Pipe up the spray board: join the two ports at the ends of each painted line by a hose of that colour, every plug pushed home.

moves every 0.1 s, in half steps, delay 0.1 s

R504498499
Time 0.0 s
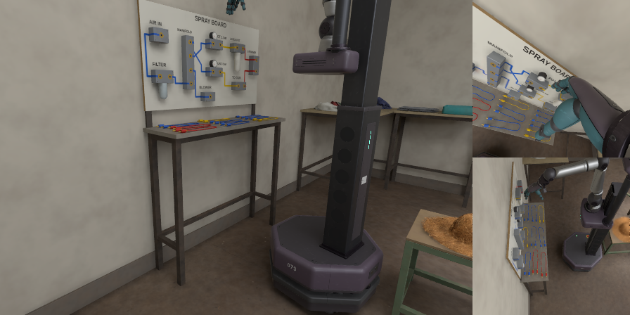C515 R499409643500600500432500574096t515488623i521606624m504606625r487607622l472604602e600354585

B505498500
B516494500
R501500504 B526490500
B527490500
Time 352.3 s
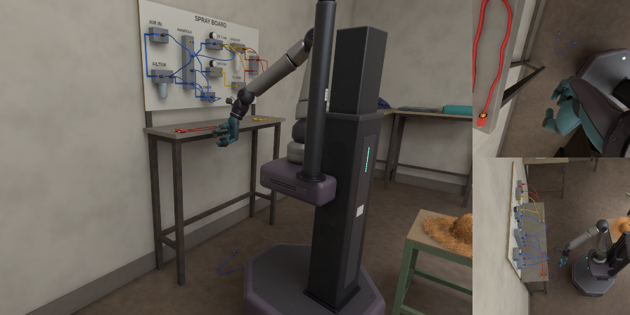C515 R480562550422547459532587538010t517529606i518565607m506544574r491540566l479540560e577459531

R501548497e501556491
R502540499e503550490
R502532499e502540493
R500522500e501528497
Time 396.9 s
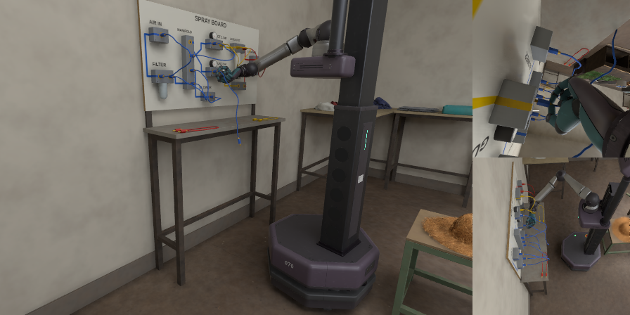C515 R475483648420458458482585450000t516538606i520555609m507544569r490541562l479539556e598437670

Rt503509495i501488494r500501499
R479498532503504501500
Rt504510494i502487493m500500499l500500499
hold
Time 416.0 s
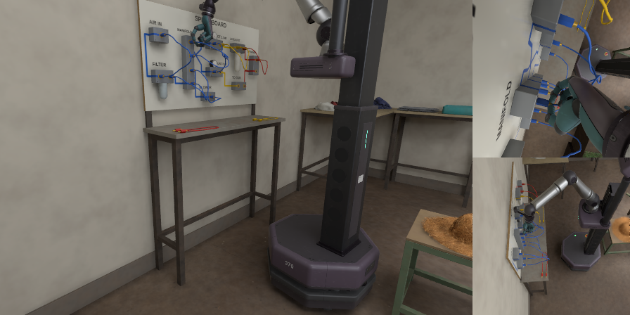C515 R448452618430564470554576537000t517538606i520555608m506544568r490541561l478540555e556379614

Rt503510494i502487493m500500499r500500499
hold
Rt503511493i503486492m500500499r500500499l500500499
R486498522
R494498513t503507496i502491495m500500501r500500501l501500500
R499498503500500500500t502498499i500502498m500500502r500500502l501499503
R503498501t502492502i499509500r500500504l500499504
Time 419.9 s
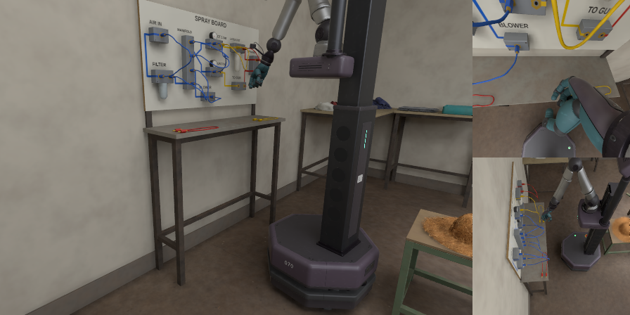C515 R525507638481587455459535584010t518529607i518565608m507543575r490540566l478539560e582372625

R539600582512462504500e483586599
R537598584513464508500e490592594
R536596587513468513500
R533594590514472516500
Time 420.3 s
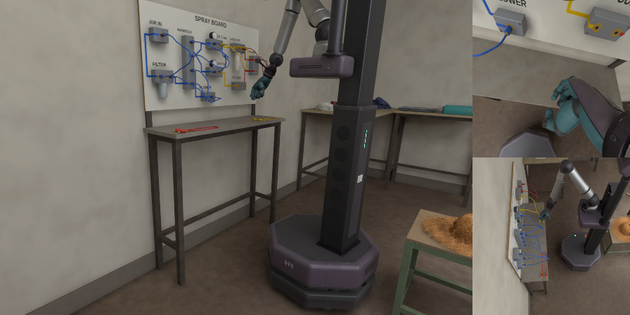C515 R531523651490590457441529575010t518529607i518565608m507543575r490540566l478539560e579385642

R532592593515476520500
R527582590519482525500
R522572583521486529500
R513556569520492527500
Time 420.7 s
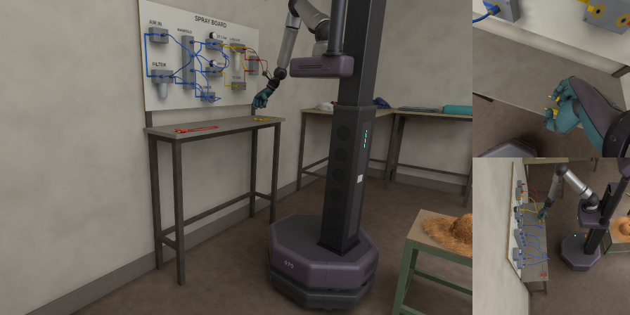C515 R536538665487592462429517568010t518529607i518565608m507543575r490540566l478539560e581401655

R509542556517496524500
R502524535
hold
hold
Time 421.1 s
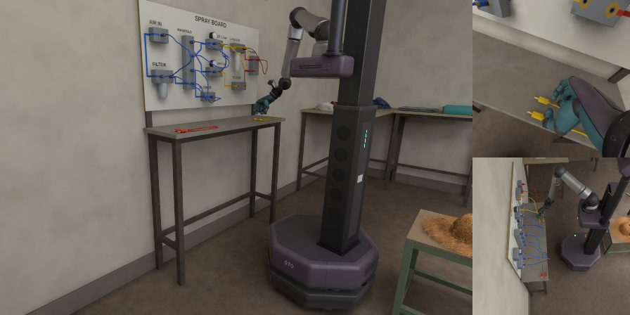C515 R537545675477592469425503566010t518529607i518565608m507543575r490540566l478539560e585413662

hold
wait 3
R499500498
R499500496
hold
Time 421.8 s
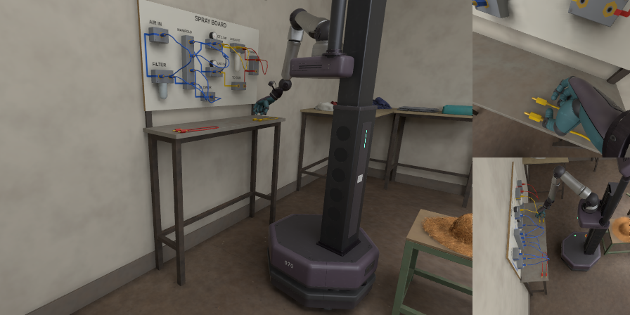C515 R536546676475592471425500566010t518529607i518565608m507543575r490540566l478539560e585414662

hold
hold
hold
R491510505
R479520513
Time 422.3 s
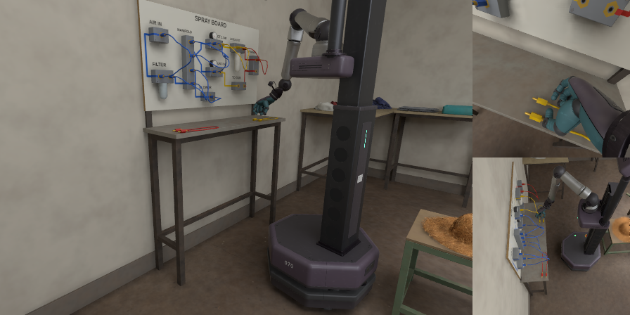C515 R536546676475592471425500566010t518529607i518565608m507543575r490540566l478539560e585414662

R470530519
R469532519501498502500
R480526511
R494518502
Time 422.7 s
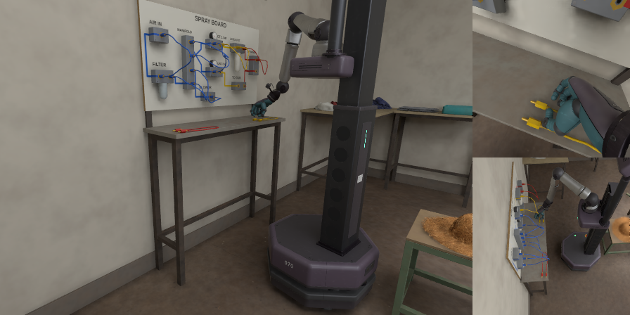C515 R532550679474592471425500566010t518529607i518565608m507543575r490540566l478539560e583418663

R504512494
R511510490
R513508489
R513506489
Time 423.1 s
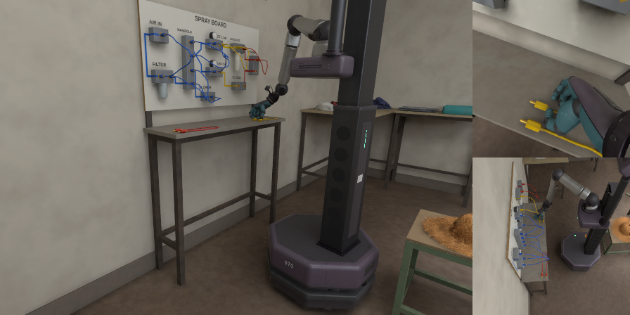C515 R532552679474592471424500565010t518529606i518565608m507543575r490540566l478539560e582421664

R511506490
R508508491t499500500
R504508494
R501510497
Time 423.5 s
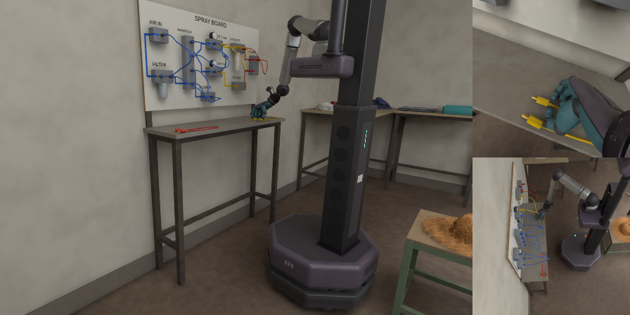C515 R533553677474592471424500565009t518530606i518565608m507543575r490540566l478539560e583421665

R501510497
R497508499
hold
R499506498
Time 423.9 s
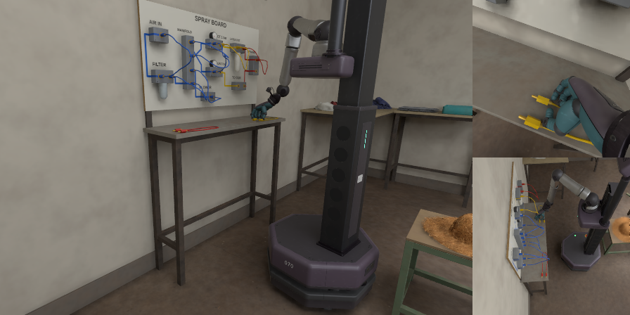C515 R534554677474592470424500565009t518530606i518565608m507543575r490540566l478539560e583422665

hold
hold
Rt499504501i500496501
hold
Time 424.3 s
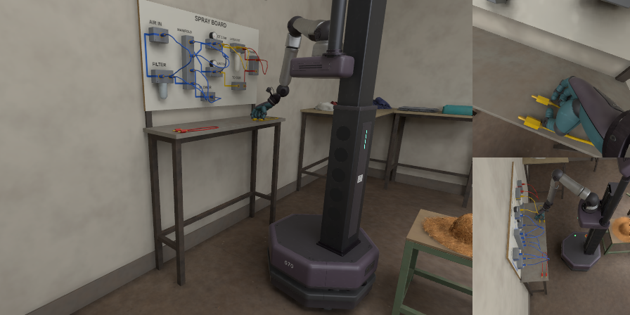C515 R534554678474592470424500565009t518529606i518564607m507543575r490540566l478539560e583422665

Rt500505500i501495500
Ri501495500
Ri500495500
Rt499500501i500496501
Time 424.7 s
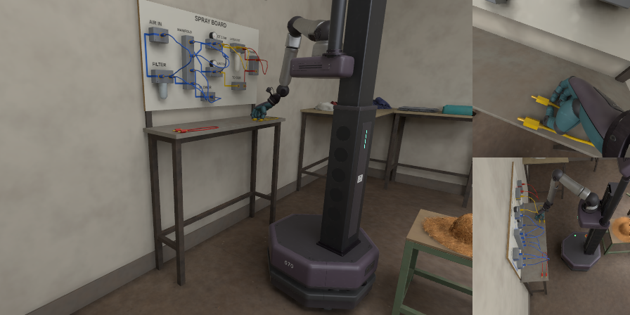C515 R533554678474592471424499565003t518533606i519559607m507543575r490540566l478539560e583422665

Rt499496501i500496501
Ri500496501
Ri500496500
R502506495499500498500t499502500i500499499m500500499r500500499
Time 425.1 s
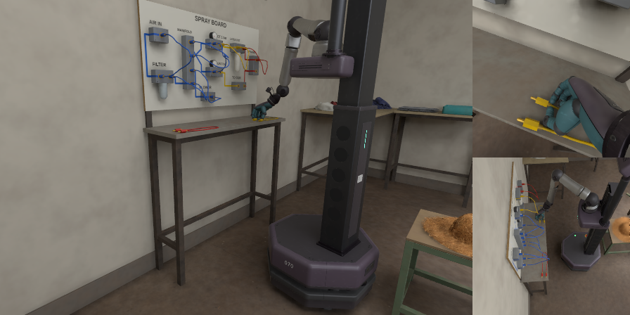C515 R533554678474592471424499565001t518532606i519554608m507543575r490540566l478539560e583423665

Rt500507498i501496497m500500497r500500497l501500498
Rt500509497i501494496
R501502497t500509497i501493496m500500497r500500497l501501497
R501494497m500500497r500500497
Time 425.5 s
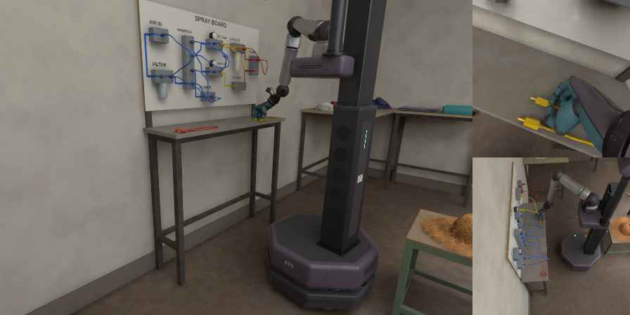C515 R533555678475592471424500565000t518536605i519553606m507544572r490540564l479539558e582423665

R501486497i501492497m500500497r500500497l501500498
R501476497i501493497m500500497r500500497l500500498
R501464497t500505498i501495498m500500497r500500497l500500498
R502458499t500504499i501496498m500500497l500500498
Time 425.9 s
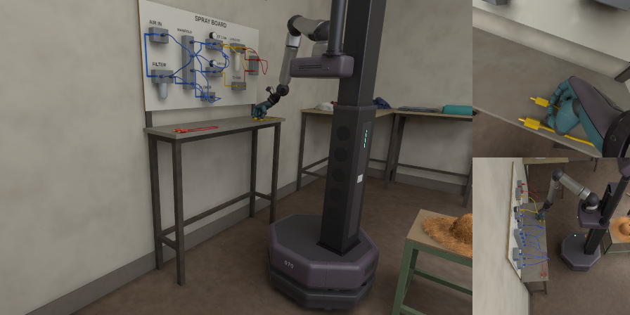C515 R533553677475592471424500565000t518536606i519553607m507544568r490540560l479540555e583421664

R501460497m500500497r500501498l500501498
R500470500m500500497r500501498l500501498
Rm500501498
hold
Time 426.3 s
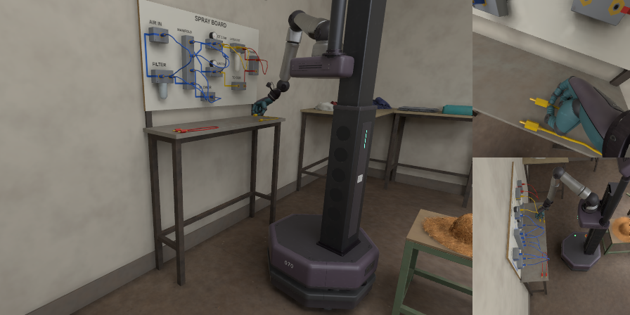C515 R533547677475592471424500565000t518536606i519553608m507544564r490541558l478541552e583416663

R501498497r500502499
hold
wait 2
R492496482497504497500
R481492464491510492500
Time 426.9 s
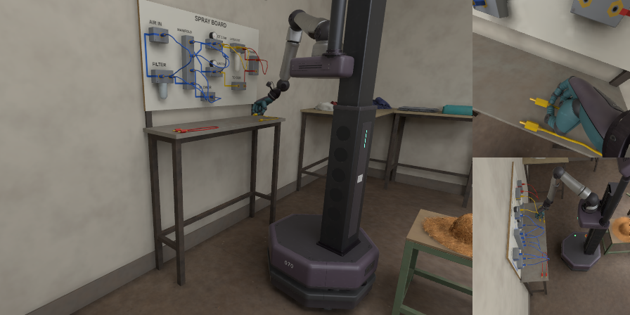C515 R533547677475592471424500565000t518536606i519553608m507545564r490543557l478541552e583415662

R467486440483516489500
R456482422478520484500
R445476402472524480500
R438472388469526477500
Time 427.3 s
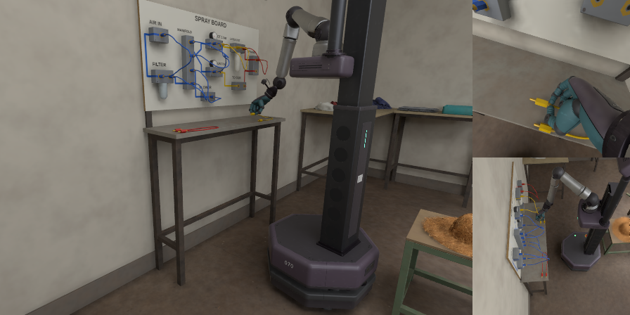C515 R528545668478591465430511571000t517536606i519553608m507545564r490543557l478541552e579411660

R437466378466526476500
R437460372464526474500
R441450372461524473500
R446440373459524474500
